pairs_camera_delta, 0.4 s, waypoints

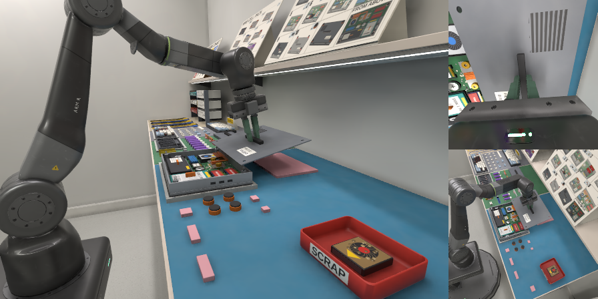R 91 -40 768, 23 93 30, 92 -31 23, 14. Base. Camera 256, -3 -97 -24

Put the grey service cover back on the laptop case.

position x=-108 y=+22 z=-29 rotation rx=-2.6 ry=-1.7 rz=+6.9 grip=-13 | base forward=+0 left=+0 turn_left=+0.0
